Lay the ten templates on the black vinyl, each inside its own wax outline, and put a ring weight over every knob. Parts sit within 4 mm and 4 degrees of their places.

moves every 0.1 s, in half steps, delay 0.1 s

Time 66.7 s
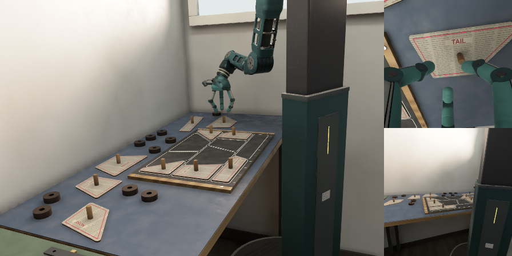C516 R532597676500600499591500542048t500468652i528516652m472516652e568537621

R506516513503508501500
R502506503
hold
hold
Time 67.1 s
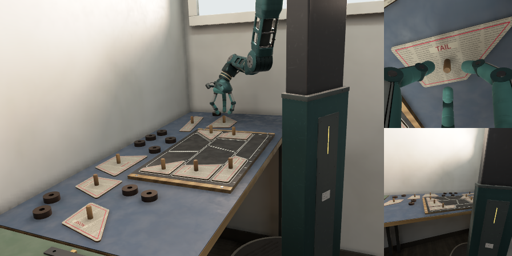C516 R533601680500600500594500534048t500468652i528516652m472516652e568537624

R499514498t500502500i498499500m502499500
R499528498t500508500i493496500m507496500
R501536497t500511500i490494500m510494500
R500536500t500511500i490494500m510494500
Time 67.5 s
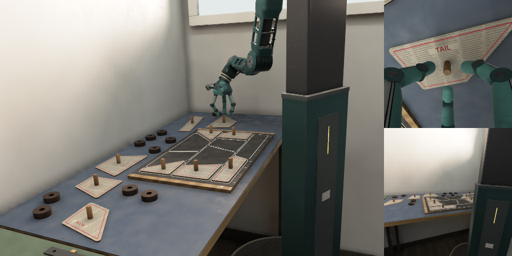C516 R533603680500600500594500535046t500469652i527516652m473516652e568537624

R500528500t500511500i489494500m510494500
R500516500t500511500i490494500m510494500
R500506500t500506498i491495496m509495496
Rt500501500i498499500m502499500
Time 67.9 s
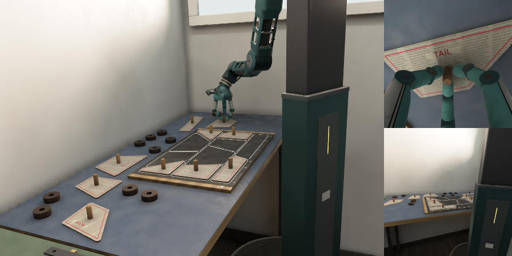C516 R533609680500600500594500535015t500485652i514508653m486508653e568536625

R500498500t500506497i492496496m508496496
R499492498t500515493i482489489m519489489
R496482498t500524486i471483478m529483478
R492468495t500524485i470483476m530483476
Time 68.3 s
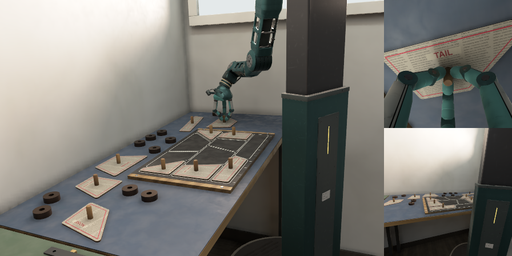C516 R533609680500600500594500535009t500488652i511506652m489507652e568536624

R483444485t500523486i472484478m528484478
R472426470t500521487i473484479m527484479
R463422452t500520488i474485481m526485481
R456432438i475485481m525485481
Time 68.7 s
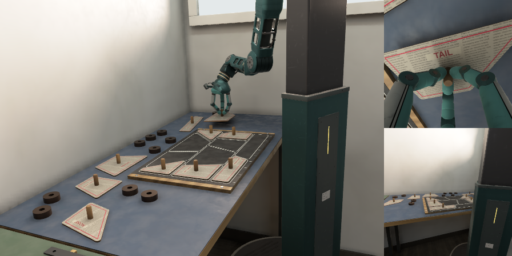C516 R530599677500600500594500535007t500488651i510506652m489506652e568538621

R450454420499500498500t500519489i475486482m525485482
R447474408m524486482
R447490401i476486482
R451496399500500500500
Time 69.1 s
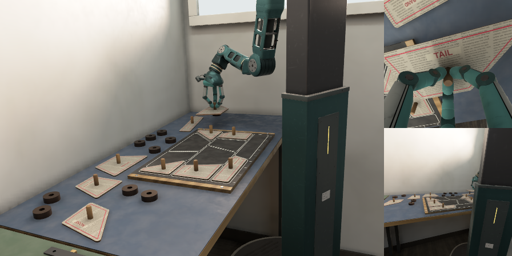C516 R520589662501600500594499535008t500488651i510506652m489506652e568540611

R452502398
R454502397
R456504395
R459504396
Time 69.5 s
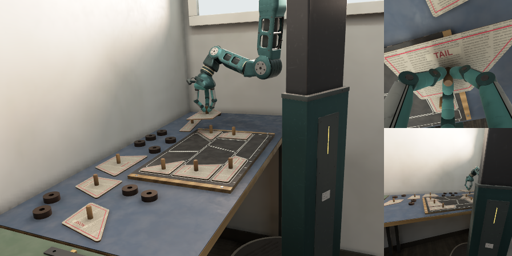C516 R510588641502600501594498535008t500488651i510506652m489506652e572541601

R459506393
R460508395499498503500
R465518395
R469528397
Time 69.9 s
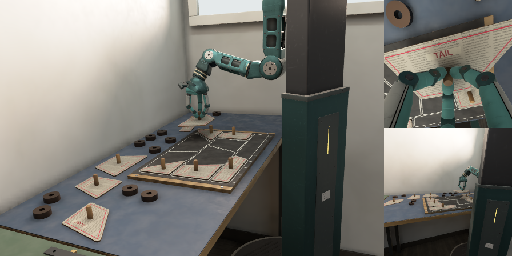C516 R502590619501600501594498535008t500488651i510506652m489506652e577541597

R475544407
R481554425
R490550450
R494534471
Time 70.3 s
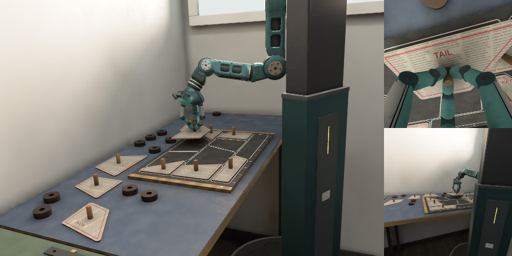C516 R496598600501600501594499535008t500488651i510506652m489506652e578541597

R498518489
R500506496498500501500
R500500500
hold
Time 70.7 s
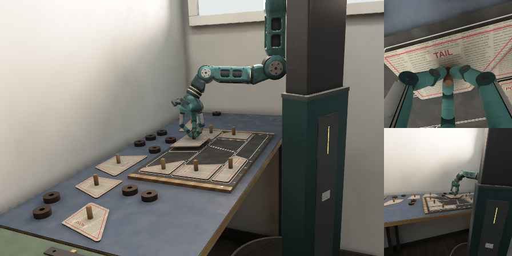C516 R495603596501600501594499535008t500488651i510506652m489506652e577541597

R501500502
R498510501
R498520501
R498520501
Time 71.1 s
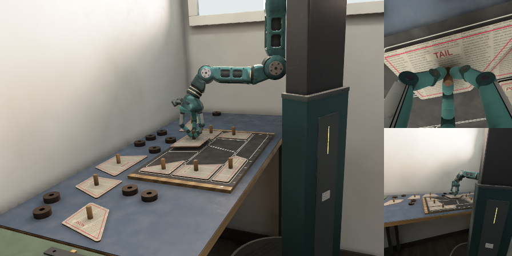C516 R495603596501600500594499535008t500488651i510506652m489506652e577541597

R498512501i477486483m523485483
R498506501
hold
hold
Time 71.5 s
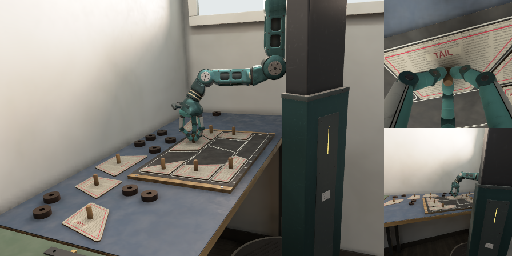C516 R495607596501600500593499535008t500488651i510506652m489506652e577541597

hold
R500500500t500510495i487492493m513492493
R500502500t500501500i499500500m501500500
Rt500499500i501500500m499500500
Rt500498500i501501500m499501500
Rt500498499i501501499m499501499
R500500500t500498499i502501499m498501499
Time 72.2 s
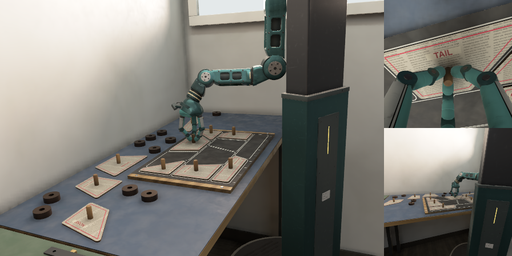C516 R495607596500600500594500535013t500486652i513507653m487507653e577541597

R500488500t500491500i508505500m492504500
R501470502t500486501i513507500m488507500
R497448511498502501500t500485501i513508501m487507501
R494434528499504503500
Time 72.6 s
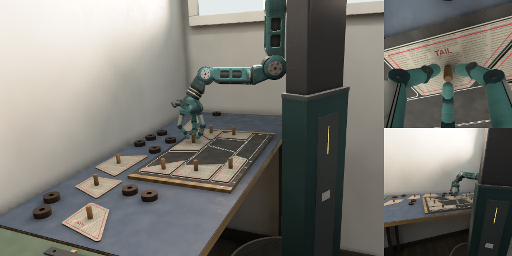C516 R495603597500600500594500535033t500475652i521512652m479512652e577541597

R488436552501508502500
R486448572500510500500i502501500m498501500
R485468592499512498500
R488486605501514497500
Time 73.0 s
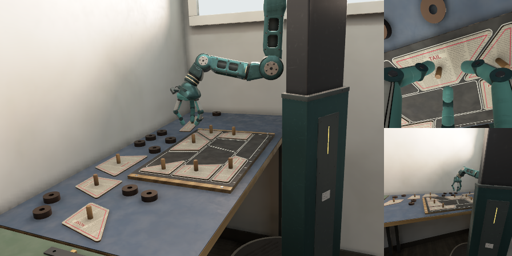C516 R493591608499600499595501530047t500468652i528516653m472516653e575541598

R492500611502516499500
R493506613502516499500
R495508612502514499500
R495508609502514499500
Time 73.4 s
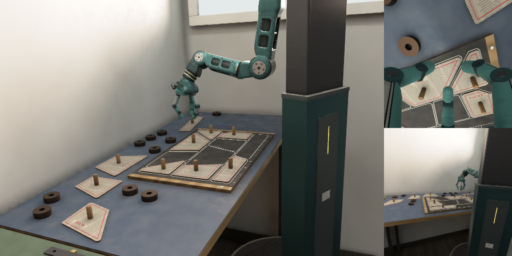C516 R491591631500600500598500519048t500468652i528516653m472516653e567541602

R498508610500514500500
R499508612500514500500
R502506612502514499500
R502506609503514501500
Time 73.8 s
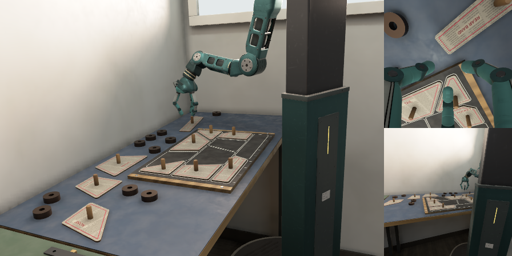C516 R490592651500600499599500511048t500468652i528516653m472516653e559538611

R505508610501514502500
R507512609500514500500
R510520600500514500500
R511528585503512501500
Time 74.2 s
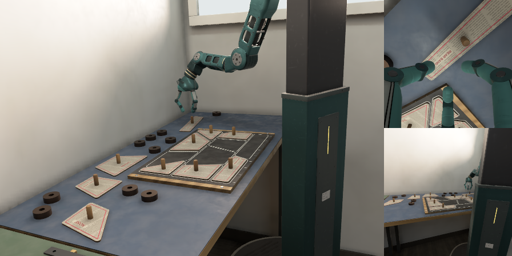C516 R491594673500600499600500501048t500468652i528516653m472516653e552533624

R510530557503510501500
R508524532
R505514511
hold
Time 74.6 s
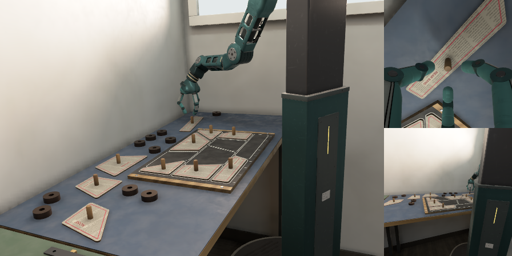C516 R493600686500600499600500494048t500468652i528516653m472516653e549529633

hold
R499514498t500503500i497498500m503498500
R499530498t500508500i493496500m507496500
R499540498502502499500t500512500i489494500m511494500
